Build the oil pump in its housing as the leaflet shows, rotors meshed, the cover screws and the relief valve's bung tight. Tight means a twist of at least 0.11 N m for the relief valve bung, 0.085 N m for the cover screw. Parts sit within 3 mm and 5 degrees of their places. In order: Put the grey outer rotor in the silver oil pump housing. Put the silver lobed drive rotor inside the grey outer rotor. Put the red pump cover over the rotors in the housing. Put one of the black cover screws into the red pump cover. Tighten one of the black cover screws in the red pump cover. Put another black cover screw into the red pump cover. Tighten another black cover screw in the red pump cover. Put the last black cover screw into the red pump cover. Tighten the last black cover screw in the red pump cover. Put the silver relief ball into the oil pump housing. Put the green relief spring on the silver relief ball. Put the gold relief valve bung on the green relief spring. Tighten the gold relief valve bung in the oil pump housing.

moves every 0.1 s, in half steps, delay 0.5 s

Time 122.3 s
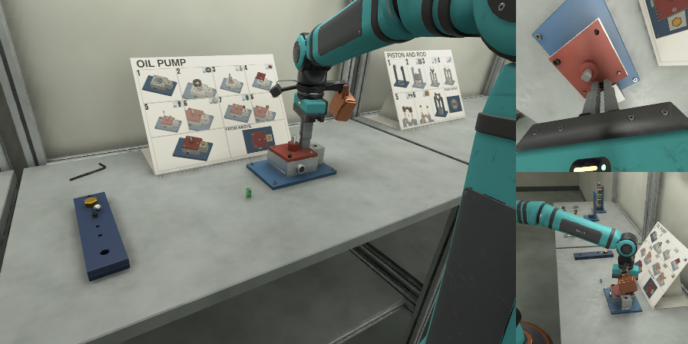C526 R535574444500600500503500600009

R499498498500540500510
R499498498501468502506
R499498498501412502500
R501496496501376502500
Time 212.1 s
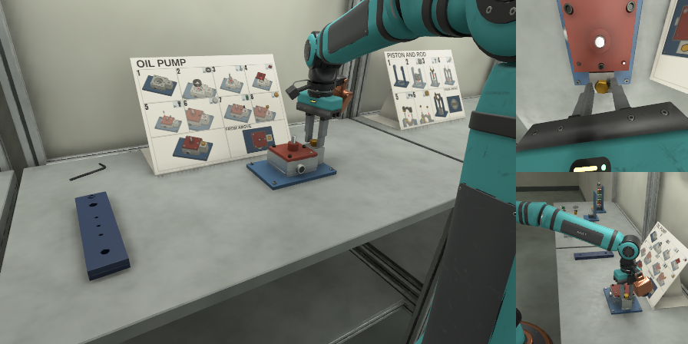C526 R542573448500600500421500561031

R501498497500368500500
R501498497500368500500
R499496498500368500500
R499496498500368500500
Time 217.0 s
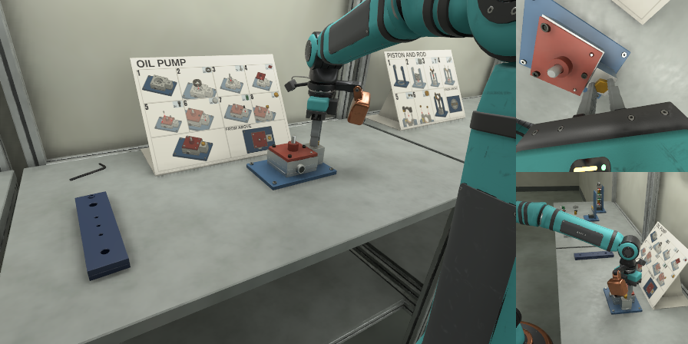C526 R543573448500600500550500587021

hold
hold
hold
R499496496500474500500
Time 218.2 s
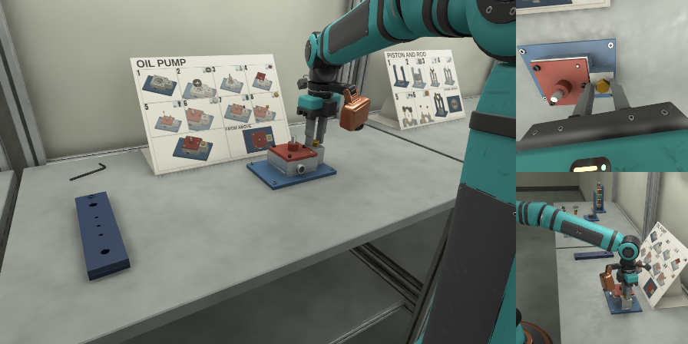C526 R542573448499600500564501576031

R501498497501368502500
R501498497501368502500
R501498497500368500500
R499496496502368499500
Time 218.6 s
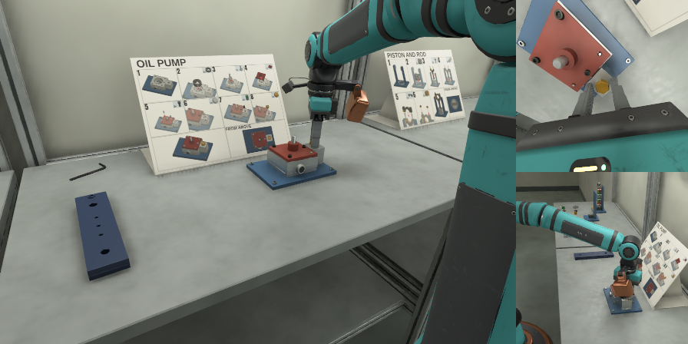C526 R542573448500600499489501599031

R499496496502366499500
R499496498501366502500
R501498497501368502500
R501498497501368502500
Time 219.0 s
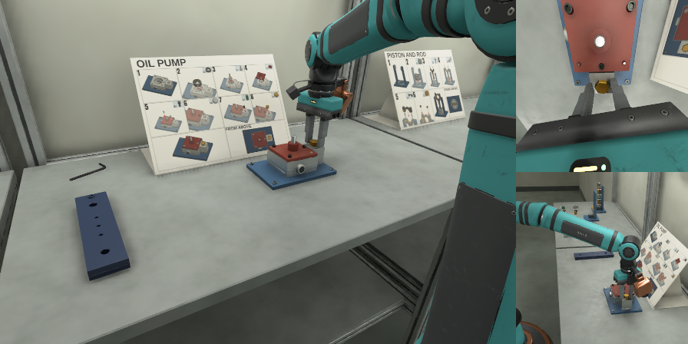C526 R542573448500600499421500562031

R501498497501368502500
R501496497500368500500
R499498498500368500500
R499498498500368500500
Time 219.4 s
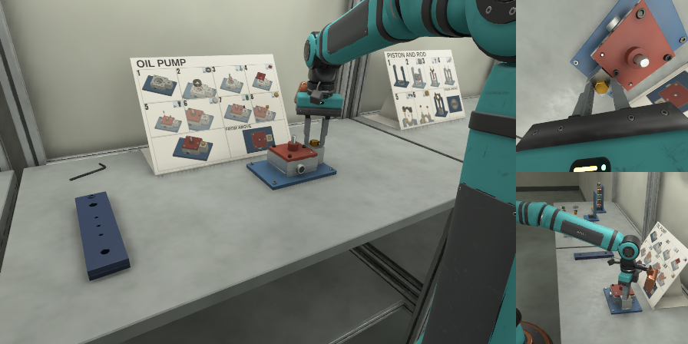C526 R542573448500600499401500485031

R499498498501368502500
R501496497501368502500
R501496497500368500500
R501496497500368500500
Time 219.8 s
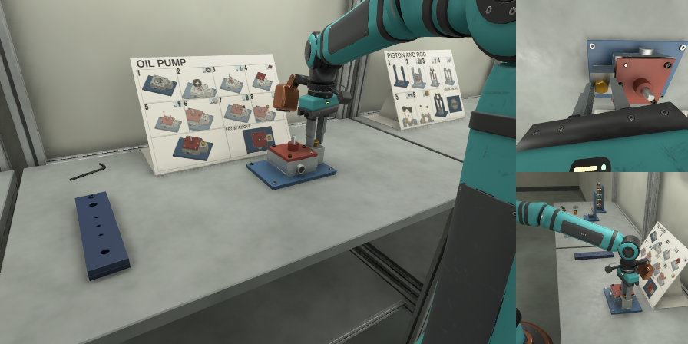C526 R542573448500600500442500419031

R499498498500368500500
R499498498500390500500
R499498498500434500500
hold
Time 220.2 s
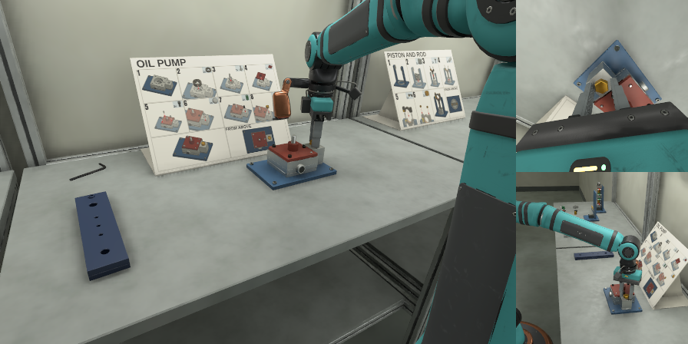C526 R542573448500600500518500402031

hold
R501496497500500500500
hold
hold
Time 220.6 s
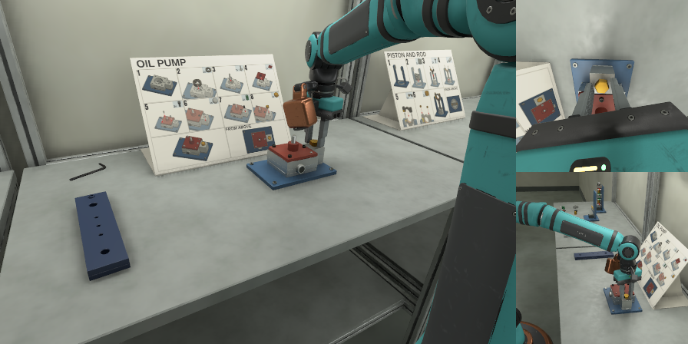C526 R542573448500600500576500435031

R499498496500500500469
hold
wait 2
R499498498500524500500
R501498497500566500500
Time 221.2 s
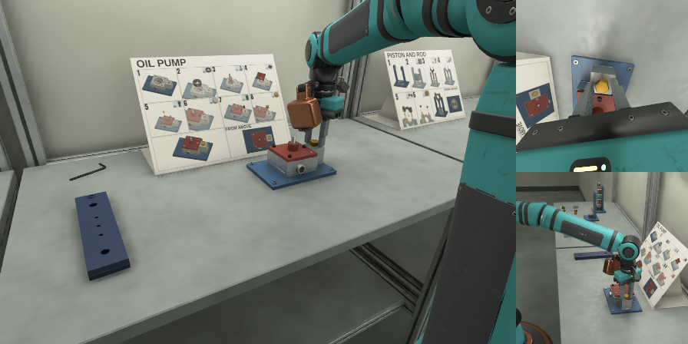C526 R542573448500600500577500436031

R501498497500606500500
R501498497500626500500
R501498497500632500500
R501498496500632500500
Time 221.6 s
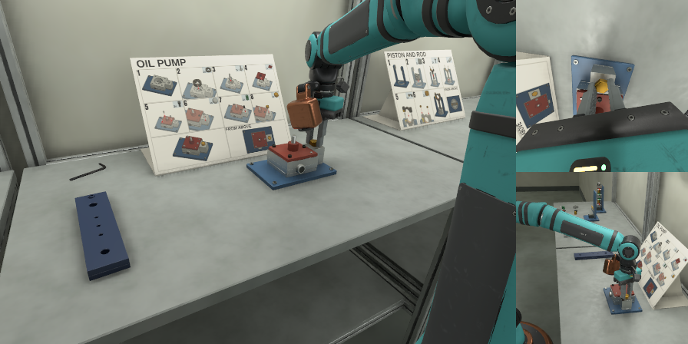C526 R542573448500600500577500436021

R501498496499632498500
R501498496499632498500
R501498496500634500500
R501498496500634500500
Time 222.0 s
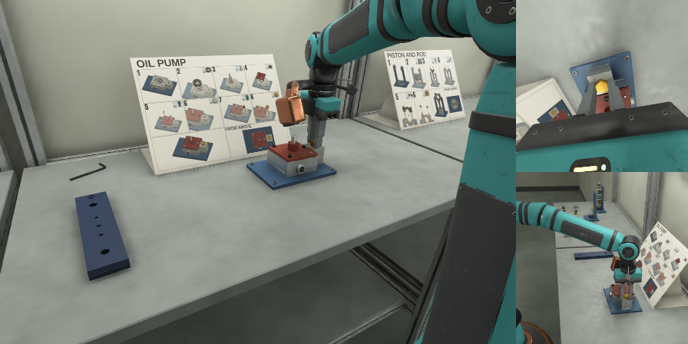C526 R542573448500600500526500403021

R501498496500632500500
R501498496498632501500
R501498496498632501500
R501498496498632501500
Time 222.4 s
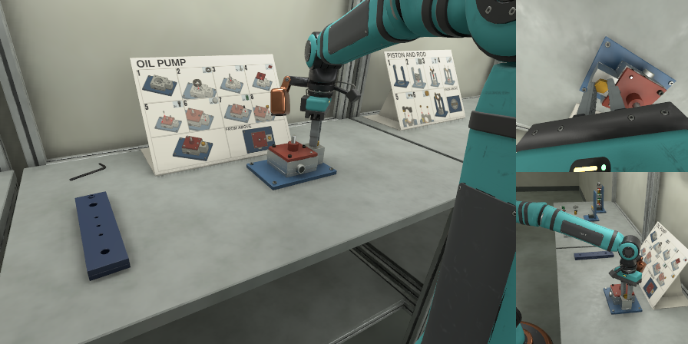C526 R542573448500600500449500414021

R499498496499632498500
R499498496499632498500
R499498496500632500500
R499498496498632501500
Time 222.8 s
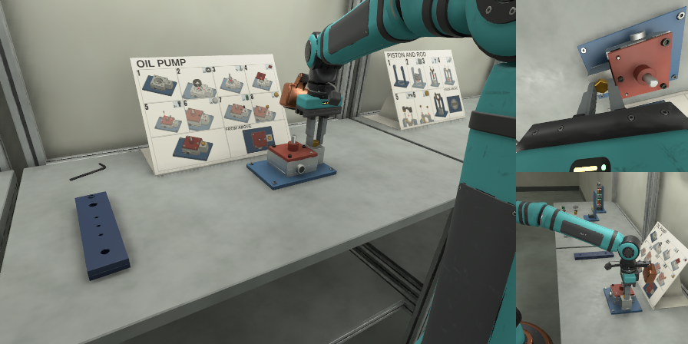C526 R542573448500600500402500478021

R499498496498634501500
R499498496498634501500
R499498496498632501500
R499498496498632501500
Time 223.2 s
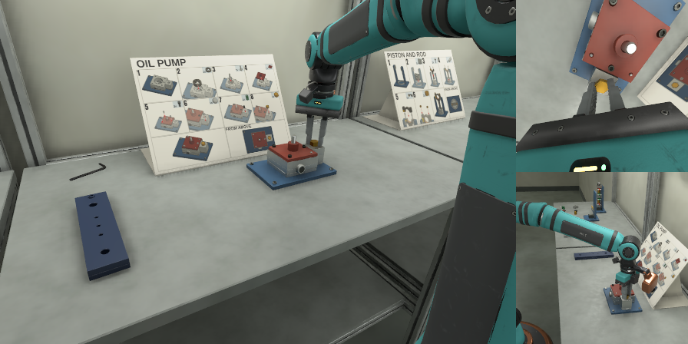C526 R543573448500600500416500555021

R499498496498632501500
R499498496498632501500
R499498496498632501500
R499498496498632501500
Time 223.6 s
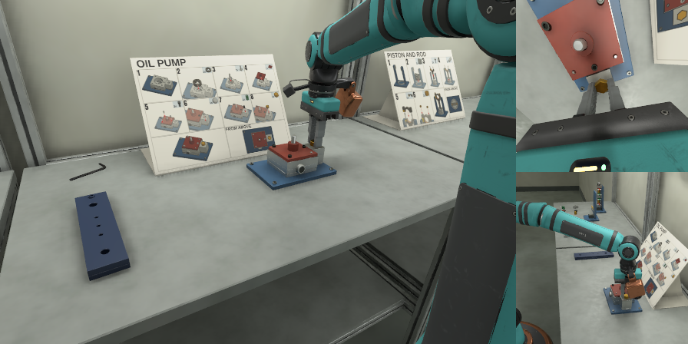C526 R543574448500600500482500598021

R499498496498610501500
R499498496498566501500
R499498496498528501510
hold
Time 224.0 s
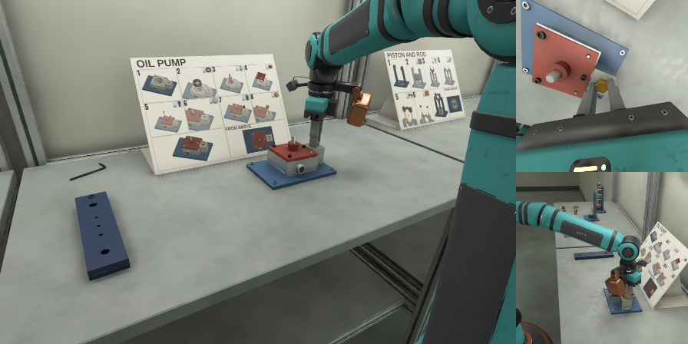C526 R543574448500600500558500581021

R499498498
hold
R499496498501474502500
R499496498503432501500
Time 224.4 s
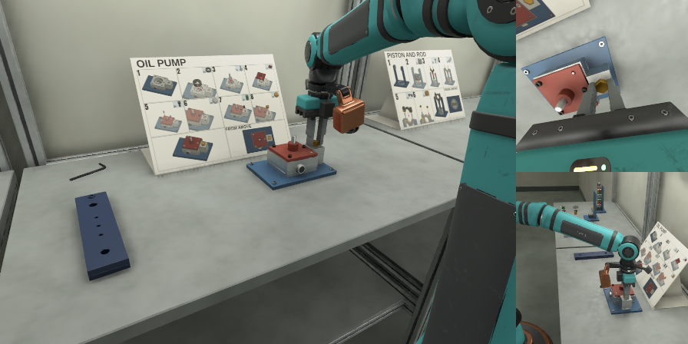C526 R543574448500600500593500536022

R501496497503394501500
R501498497502374499500
R501498497500368500500
R499498498500366500500
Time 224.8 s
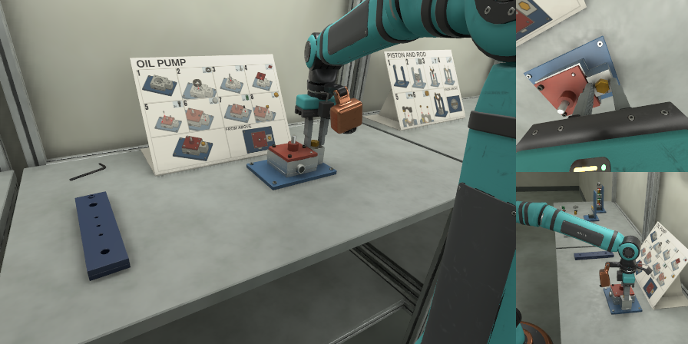C526 R542574448500600499594500535031

R499496498500366500500
R501496496502368499500
R501496496502368499500
R501498496503368501500
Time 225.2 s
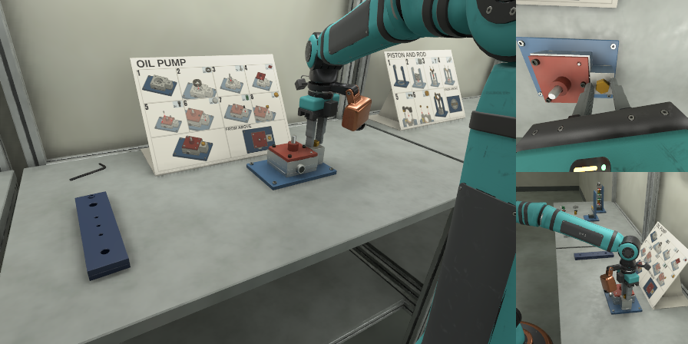C526 R542574448499600500557501582031

R499498498501368502500
R499498498501368502500
R499496498502368499500
R501496497503368501500
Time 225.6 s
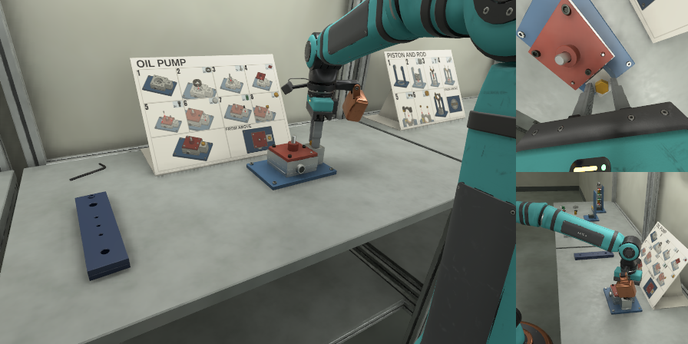C526 R542574448500600499480501598031

R501496497503368501500
R501498497500368500500
R499498498500368500500
R499498498500366500500
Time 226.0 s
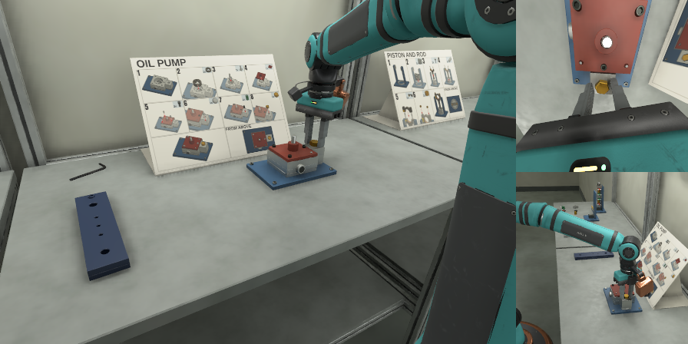C526 R542574448500600499415500553031

R501498497501366502500
R501498497501368502500
R501496497500368500500
R499496498500368500500
